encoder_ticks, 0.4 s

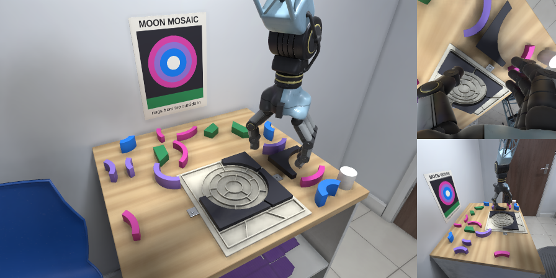R joints -26 51 -49 116 57 42 74, 628 -129 84, -1 -2 -100, -68 -73 2, 99, tips 0 -63 176, 30 60 178, 0 60 178, -30 59 179. Torso joints 530. Base. Camera 161 209 470, 80 -25 -55, -30 -95 -1
1757,2624,1495,3364,2700,2528,2884,99,0,-63,176,30,60,178,0,60,178,-30,59,179,530,0,0,2048

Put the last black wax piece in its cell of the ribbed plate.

1820,2639,1519,3298,2671,2540,2790,100,0,-63,176,30,60,178,0,60,178,-30,60,179,530,0,0,2048
